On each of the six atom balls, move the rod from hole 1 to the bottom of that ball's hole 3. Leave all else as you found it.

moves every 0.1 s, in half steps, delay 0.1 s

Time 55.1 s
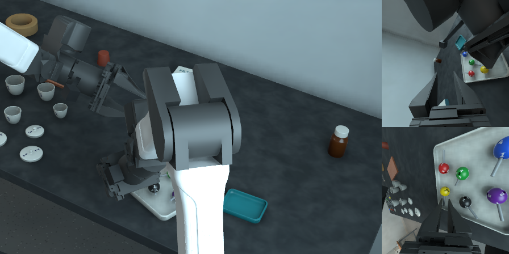C538 R489709479465578552544562435003 L494679489594532488466587465037

hold
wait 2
R501478499
R501458499499504501500
R500452500491522519500 L500502497500502500500
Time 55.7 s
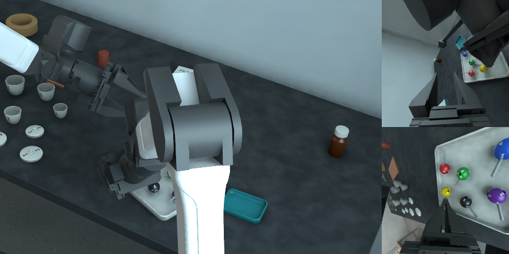C538 R489707478465578552544563435003 L494679489594532488466587465037

R500462500481546540500 L500502497500504500500
R503472497472566559500 L500504497
R510474498467574568500 L501502496500504500500
R514474500464578570500 L500502497500504500500
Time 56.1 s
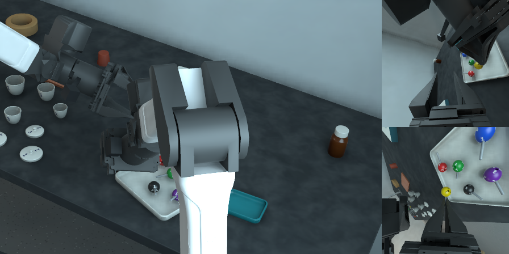C538 R489700478461575554504560420003 L494679489594532487465587465037

R518476501463578572500 L500502497500506500500
R523480502460578575500 L500502497
R524482503460574575500 L500502497499504499500
R526482505459572576500 L504504490499506499500
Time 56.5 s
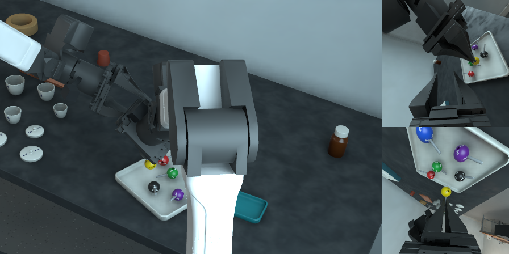C538 R493696479455568558441526423003 L494679489594532485465587467037

R527484503457570578500 L508506486501506499500
R526484502456570579500 L509508484501506499500
R527484501457568578500 L511510483
R526482502456566579500 L509510484500504500500
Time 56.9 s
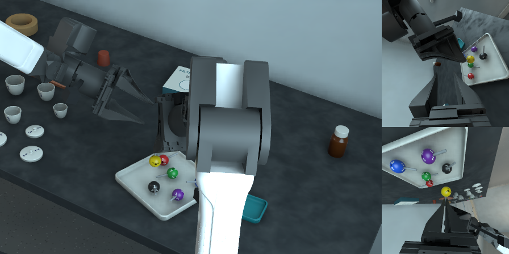C538 R498694479450561561414471459003 L495680486593532482464588468037

R524480501454564583500 L509510484500504500500
R525480499454560583500 L511510486
R525480499452560584500 L512510487500504500500
R526480502450556585500 L512508487
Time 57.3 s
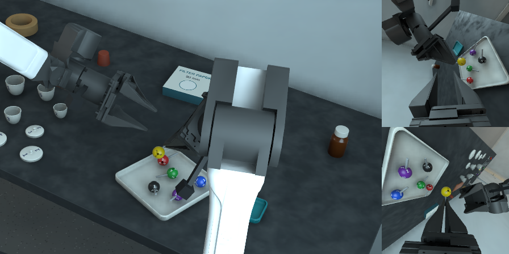C538 R503690479446553566436424509003 L497682484593531480463588468037

R524480503453554585500 L511508488501502501500
R521482504460544572500 L510508490501502501500
R517486502471532555500 L507510493
R511490502483518533500
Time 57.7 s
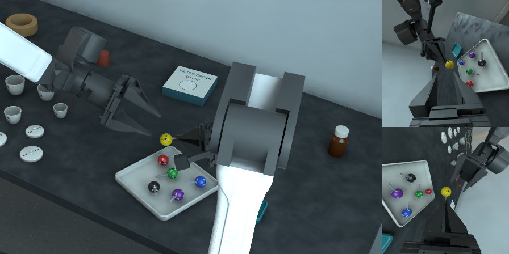C538 R508687480444545570487412546003 L499683481592532478463587469037

L503504500500500500500
hold
hold
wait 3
L513502493497492497500
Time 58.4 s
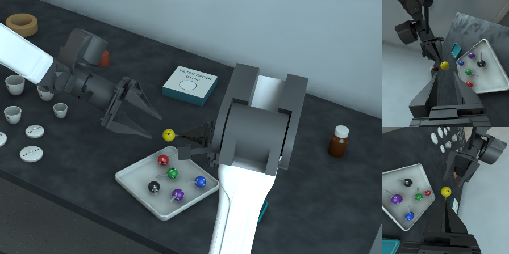C538 R509686480444543571498414551003 L499683481592532478462587469037

L522502485494482495500
L529502481490474493500
L532498483491472492500
L528500488493476493500
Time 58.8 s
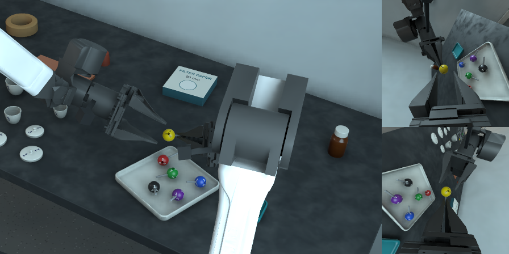C538 R509686480444543571498414551003 L503684479594529485467587463037

L520502494494482495500
hold
L504498498
hold
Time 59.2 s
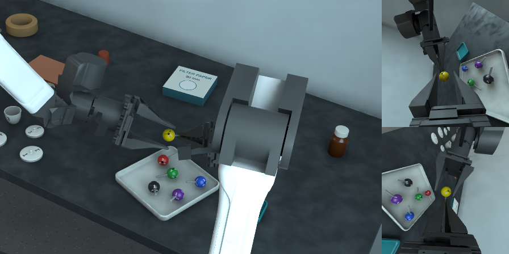C538 R509686480444543571498414551003 L507685477597526496475586456037

L500502503499498499462
hold
L501500501
hold
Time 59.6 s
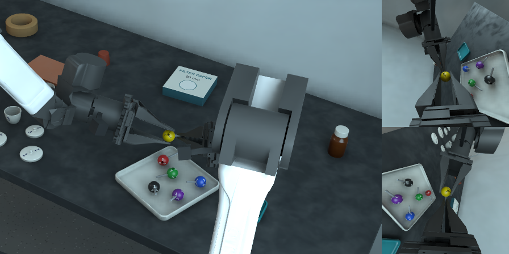C538 R509686480444544570498414551003 L507684477597525496476586455022

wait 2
R507502507500504497500 L498500496497502500500
R517506514500508494500 L498498490499506499500
R523510516503512491500 L495500490
R529512519502512489500 L494500492497508500500
R532514522502514489500 L494500489
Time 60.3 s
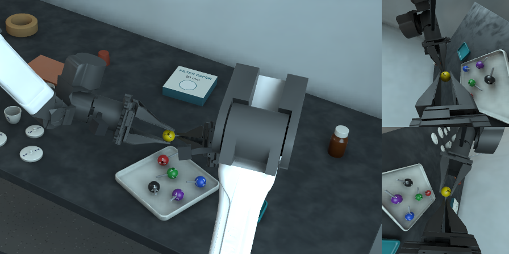C538 R509686480445544571498414551003 L507684477597525496476586455022

R535514522501516487500 L495498485499510499500
R537516521 L494498483
R539516523500518486500 L494496483
hold
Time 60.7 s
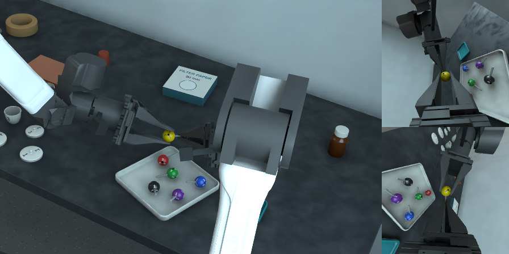C538 R510687481444544571498414551003 L506684477597525496475586455022

L494496483
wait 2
R540514524502522483500 L492494482497514497500
R545516528 L492494479
R533512523502518486500 L494492480
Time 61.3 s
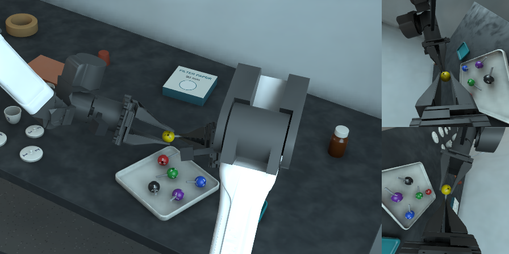C538 R512687481447545572497414551003 L506685477597526495475586455022

hold
R509502505
L497496494
R503498503503502494500 L497494494500504500500
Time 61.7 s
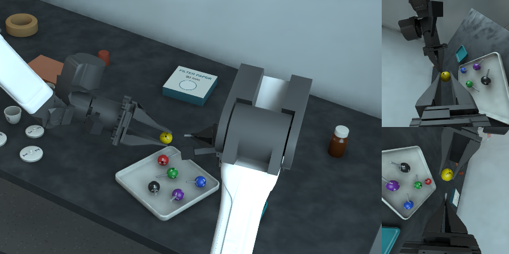C538 R516689484455547576496414551003 L506684475596525491474585455022

R506486505511498480500 L500494497490504507500
R509468508523492461500 L501492499478504518500
R506454508532486440500 L501492501464502529500
R499444504539484427500 L500492503456502538500
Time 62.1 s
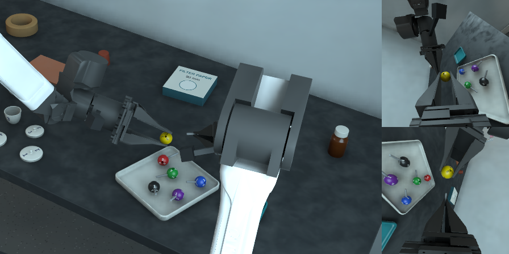C538 R516686485459547578485412545003 L505684475595529488469581450022

R490442496541486418500 L499494501450502544500
R477446487544488415500 L497496503448502544500
R465462478544490415500 L497498503445500544500
R458478472541492418500 L497500503445500544500
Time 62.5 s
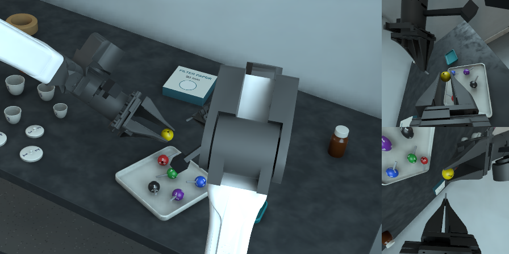C538 R514676484474542587439423519003 L505683476585547475451552430022

R462492470533496432500 L499498501454500537500
R472498474524498448500 L499498499465500528500
R485500483515500470500 L499498499479500516500
R494498495508500486500
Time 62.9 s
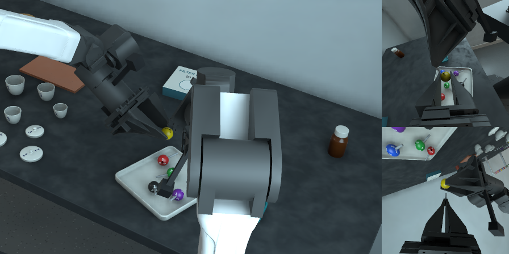C538 R507674479487531594411455503003 L505683476572557460442516420022

R499498499
hold
hold
hold
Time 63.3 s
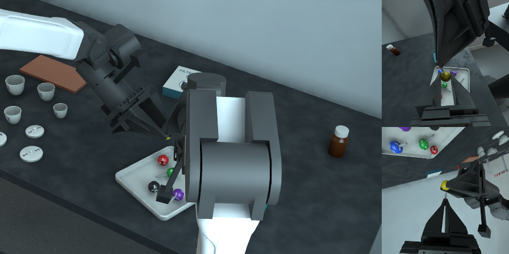C538 R506674478489529595408460501003 L505682476570558458442512420022

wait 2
R500504503500500497500
R497512503497500497500
R496516504
R494516503
R496514502
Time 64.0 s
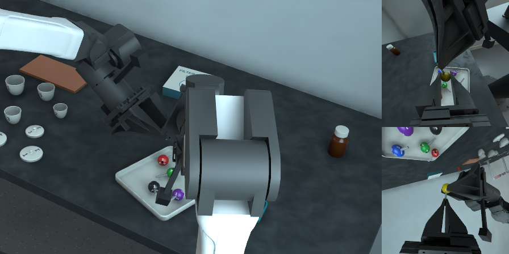C538 R506676478489530595408461502003 L505683476570558458442512420022

R496520496
L501498499496500499500
hold
hold
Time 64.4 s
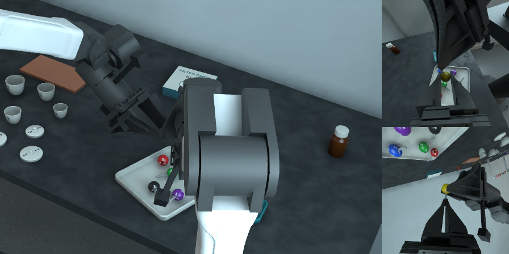C538 R505677479489528595408461501003 L505683476569558458442511419022

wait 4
R500512494496500504500 L503494497
R500516492495498506500 L504490496498502496500
R492532485486496506500 L510478495498504490500
R484550476477492504500 L514466494498506484500
R482566467470490502500 L518452492498506479500
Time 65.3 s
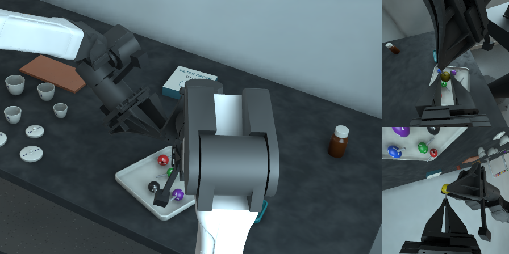C538 R505677479488528595409459501003 L505683476569558458441511420022

R479582453463488504500 L519444488498508473500
R476594444458488504500 L519436488496510469500
R473600439453486503500 L519426488495512465500
R471604434451484503500 L521420487495512462500
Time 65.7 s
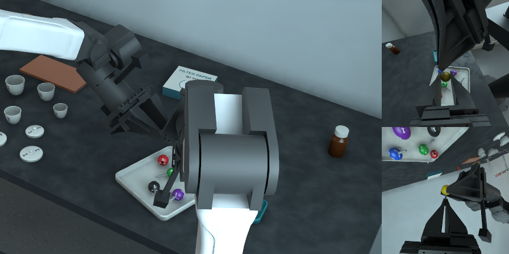C538 R505679478488530595409458501003 L506682476570558458442512420022

R472608430449484504500 L521418487496512461500
hold
hold
R475600433451486503500 L521416489
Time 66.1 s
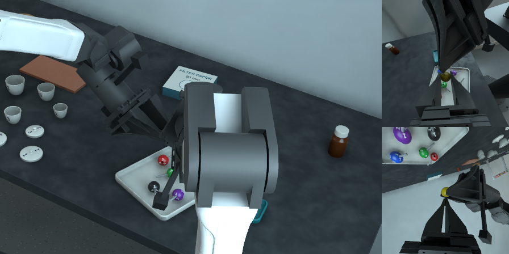C538 R504681478487531594409458501003 L506682476570557458442512420022

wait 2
R487560458470492502500 L513448495498508476500
R498522482489498500500 L504478501498504490500
R504492498501504499500 L499500504500500500500
R507476510510506498500 L493518504500498508500
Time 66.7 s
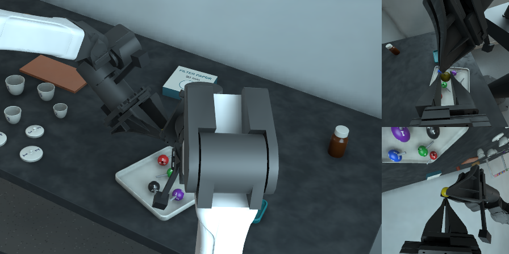C538 R505679478488528595409458501003 L505682476570558458441512420022

R509474511511506500500 L493520502500498508500
L493520502500498508500
hold
L496518502
hold
R502478510508502500500 L496516502502498507516
R494494503503498500500 L500504500500500503500
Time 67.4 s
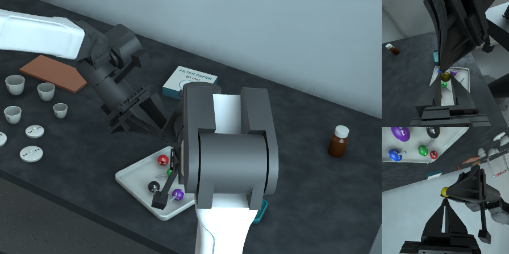C538 R505678479490527596409459502003 L505683476569559458442511420022

R490508496497496500500 L500492500500500497500
R491514497496494493500 L483484512
R494516500494492480500 L463482525501500496500
R490522505489480451500 L452484537505498494500
